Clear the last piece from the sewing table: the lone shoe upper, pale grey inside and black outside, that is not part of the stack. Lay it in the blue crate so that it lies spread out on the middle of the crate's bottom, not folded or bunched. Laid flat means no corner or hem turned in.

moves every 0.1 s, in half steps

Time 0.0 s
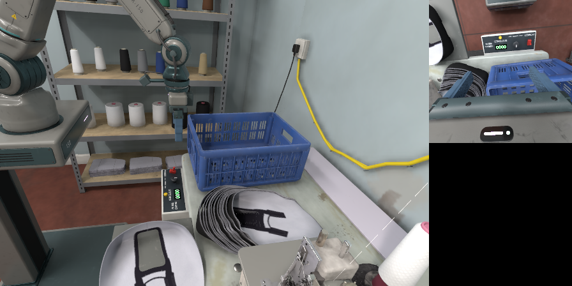C530 R477584413500600501481499598110e412467416

R500500500500500500491
R498502488
R493506470503498500483
R486516444504496502500
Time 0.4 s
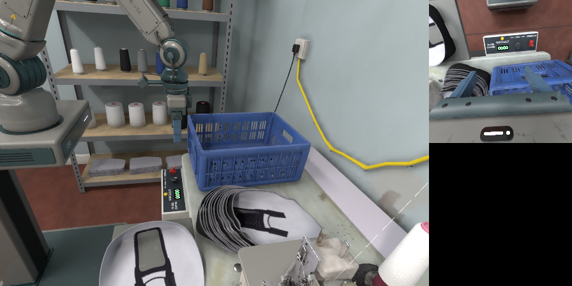C530 R476585409500600502480498598093e412467414

R480524420506494500491
R475534408507492502500
R474540404507492502491
R477544404506492500500
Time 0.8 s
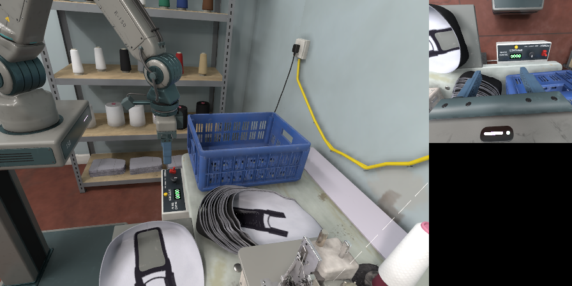C530 R471593389498600507474493596075e414470403

R477548407504492502492
R476554410505492503500
R477560414505494503491
R478566419506494500500
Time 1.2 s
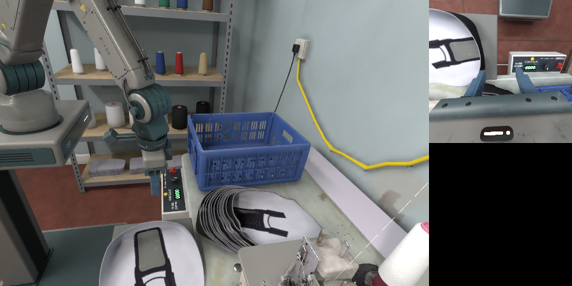C530 R467605370496599511469488594058e419477388

R481570425503494500491
R484564440503496500500
R489548459503496500500
R493528477
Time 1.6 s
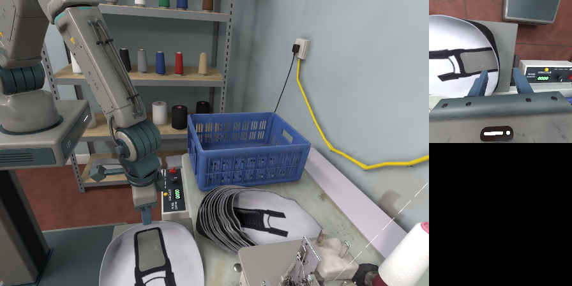C530 R464617358495599514466486593049e422487376

R497510490
hold
R500500500
hold
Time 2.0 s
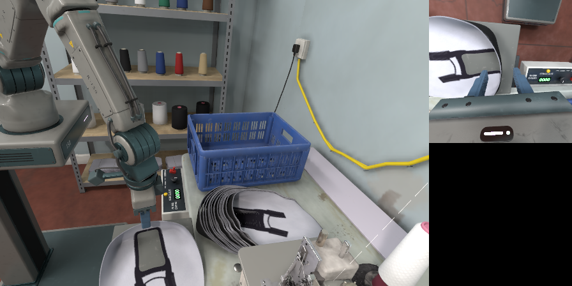C530 R464618357496599513466486593049e422488375

R500510503
R501524504
R502542509
R503556510498500501500
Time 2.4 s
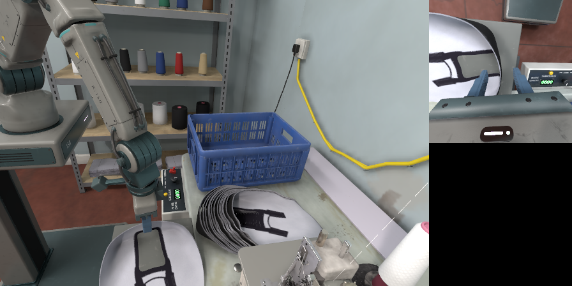C530 R464625359495599513466486593049e425491374

R502556509
R501546507
R498528504
hold
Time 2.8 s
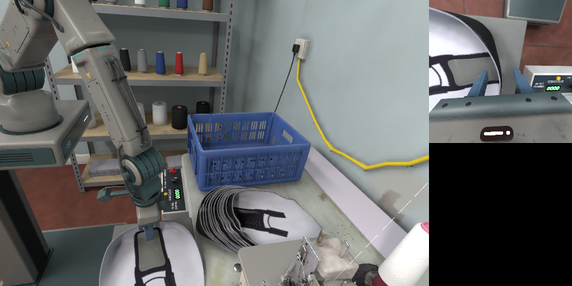C530 R464633360495599513466486593049e429498372

hold
R500500500500500500460
R500500500500500500460
R500500500500500500460
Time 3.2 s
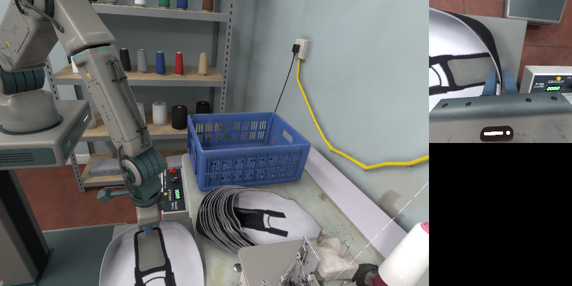C530 R464633360495599513466487593002e429498372

R500500500500500500486
hold
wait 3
R500480500497500500500
R500458500496500498500
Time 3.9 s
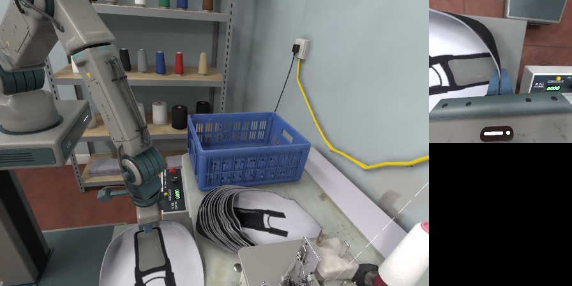C530 R464632360495599512466487593002e429497373

R502430499492500496500
R502412496489500496500
R503400497486500496500
R502398499486500496500
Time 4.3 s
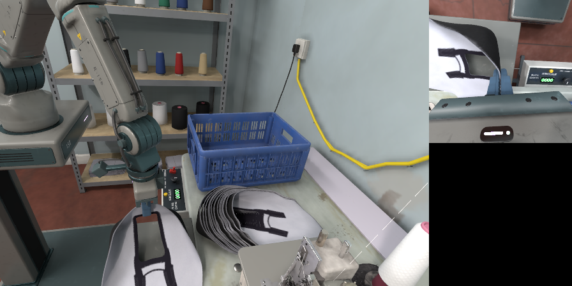C530 R464614359498600504466496594002e422483382

R500396497489500496500
R502396496489500496500
R503396497486498496500
R505396503486492496500
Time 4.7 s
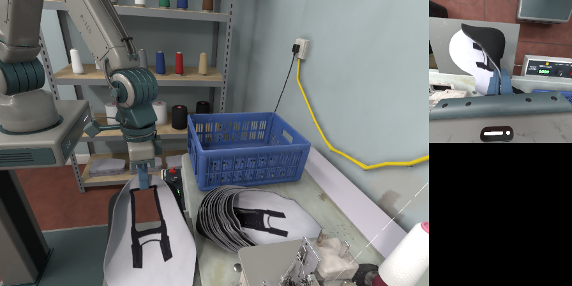C530 R465592359502600495465505594002e411470393

R506396508486488496500
R508396509488484495500
R510398512490482495500
R514398517492478496500
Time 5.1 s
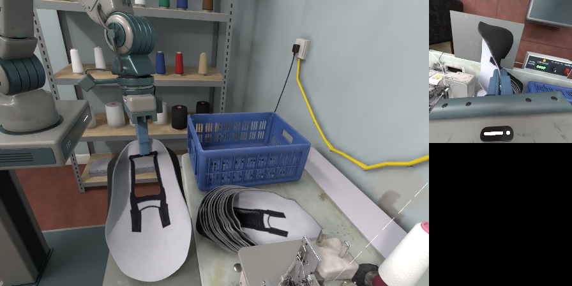C530 R466569361507599487455515588002e398461402

R517400523493476498500
R517402530496476498500
R518406537497474497500
R523410543497472497500
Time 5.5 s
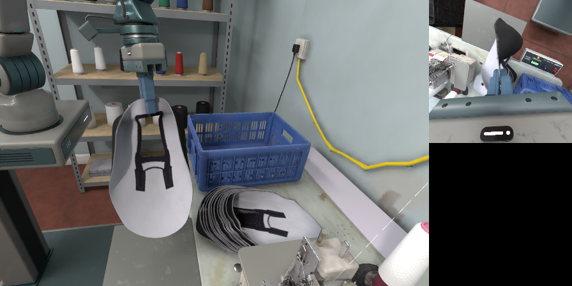C530 R470548367512598485440519578002e388457408

R527416548499470498500
R526422549500470500500
R522440542500476500500
R515460530500484500500
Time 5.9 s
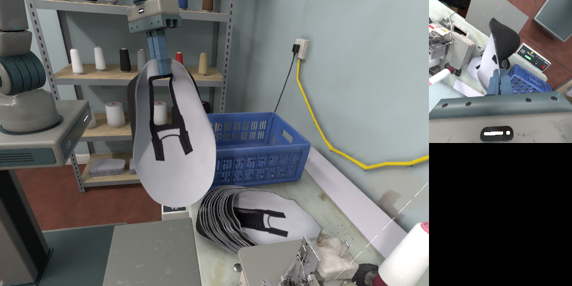C530 R475531377516598487426521564002e384455411

R509482514500490500500
R503494503
hold
R500500500
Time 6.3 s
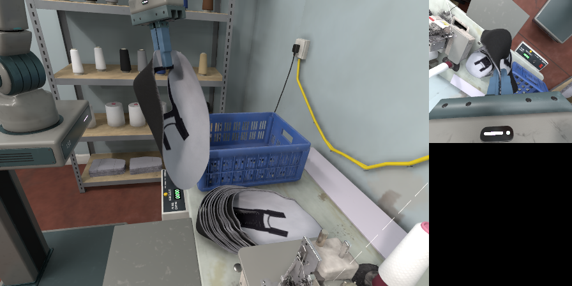C530 R476529379516598487423520560002e384455411

hold
hold
R504494507500494500500
R507488518500488500500
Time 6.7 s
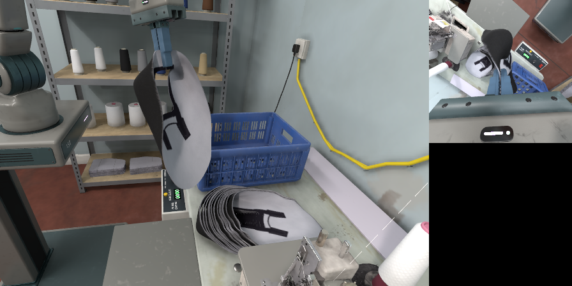C530 R476528380516598488422520559002e384455412

R513480534500478500500
R520474549500470500500
R526472559499466498500
R532476562499464498500
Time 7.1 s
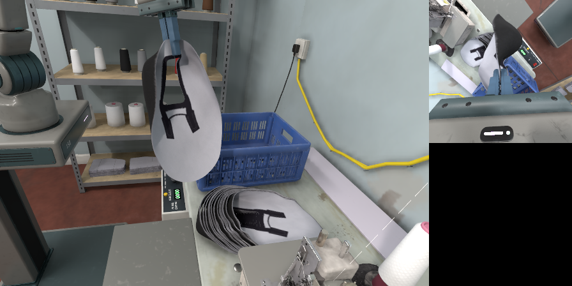C530 R480523389519598491412521542002e384455413

R535480570500462500500
R540484576500462500500
R545492585500464500500
R549498589500464500500
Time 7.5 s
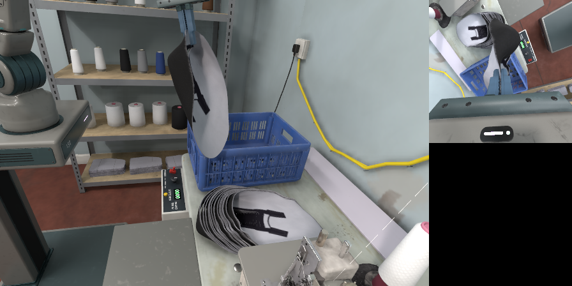C530 R488520406521598496404521516002e389457414

R552504592500466500500
R552508595502468499500
R552512595502470499500
R553516594500474500500
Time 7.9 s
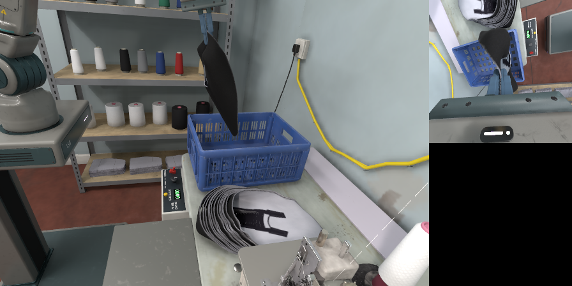C530 R499521426521598501403521493002e399460416

R558522590500476500500
R561528585502478499500
R567538569502486499500
R572552551500492500500
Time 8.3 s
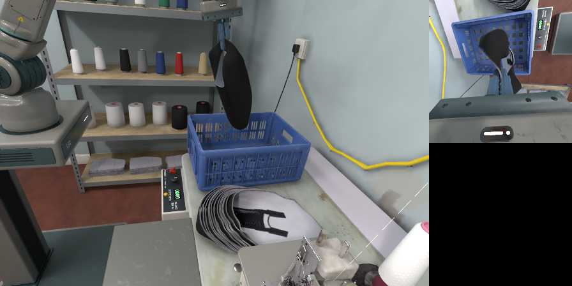C530 R512527444520598505405521478002e415468420

R569568536
R562582524
R551588517500500497500
R543590514
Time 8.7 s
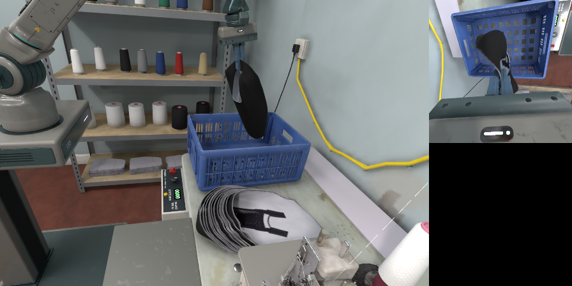C530 R525544451520598505405520477002e429480424

R535594510
R525594505
R506594500500500503500
R487594498498500507500
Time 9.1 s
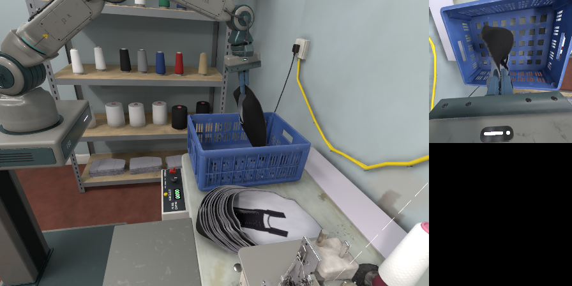C530 R530565452519598505405520477002e437489425

R467590492496500514500
R453586488496500519500
R446582486495500525500
R443584485493500529500
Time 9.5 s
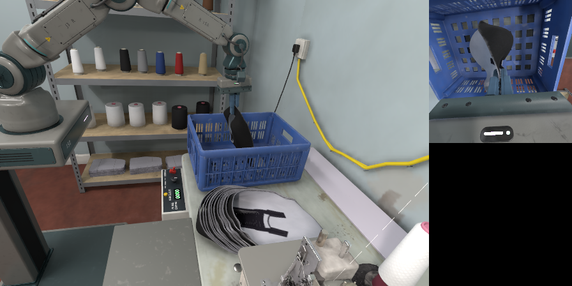C530 R521584450506600501403506477002e440493425

R446582486492500531500
R446582486493500532500
R452582486493500532500
R460586487493500529500
